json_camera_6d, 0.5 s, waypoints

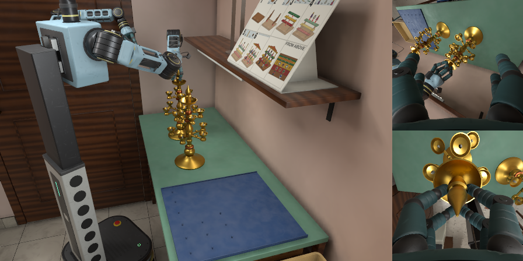R -112 -288 1513, 1 89 45, 38 41 -83, 22, tips 18 -19 131, 19 19 131, -19 6 126, -19 -6 126. L -347 -456 1562, 42 91 -2, -7 5 100, 112, tips 19 66 131, 19 -66 131, -19 -66 131, -19 66 131. Base. Camera 782, -1 -89 -45
{"right": {"position": [-0.112, -0.288, 1.513], "rotation": [0.923, -0.184, 0.338, 0.384, 0.414, -0.825], "gripper": 0.022, "thumb": [0.018, -0.019, 0.131], "index": [0.019, 0.019, 0.131], "middle": [-0.019, 0.006, 0.126], "ring": [-0.019, -0.006, 0.126]}, "left": {"position": [-0.347, -0.456, 1.562], "rotation": [-0.907, 0.412, -0.086, -0.070, 0.053, 0.996], "gripper": 0.112, "thumb": [0.019, 0.066, 0.131], "index": [0.019, -0.066, 0.131], "middle": [-0.019, -0.066, 0.131], "ring": [-0.019, 0.066, 0.131]}, "base": [0.000, 0.000, 0.000]}

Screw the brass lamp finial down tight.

{"right": {"position": [-0.113, -0.288, 1.512], "rotation": [0.930, -0.176, 0.323, 0.368, 0.416, -0.832], "gripper": 0.008, "thumb": [0.018, -0.014, 0.130], "index": [0.019, 0.012, 0.129], "middle": [-0.019, 0.004, 0.125], "ring": [-0.019, -0.004, 0.125]}, "left": {"position": [-0.347, -0.456, 1.561], "rotation": [-0.907, 0.412, -0.085, -0.070, 0.052, 0.996], "gripper": 0.112, "thumb": [0.019, 0.066, 0.131], "index": [0.019, -0.066, 0.131], "middle": [-0.019, -0.066, 0.131], "ring": [-0.019, 0.066, 0.131]}, "base": [0.000, 0.000, 0.000]}
